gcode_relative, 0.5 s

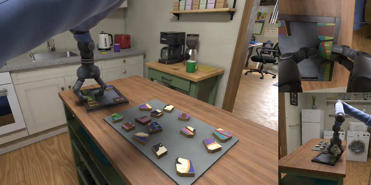R 584 182 35, -2 1 -100, -97 25 2, 35, tips 0 -30 159, 15 27 160, -15 28 160. Base. Camera 259 -584 403, 60 70 -39, 76 -65 0

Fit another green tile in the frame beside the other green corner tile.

G91 G1 X-4.1 Y-2.6 Z-7.8 A0.0 B0.0 C0.0 S32.1
M100 (thumb) 0.0 -1.1 1.0
M100 (middle) 0.0 1.0 0.9
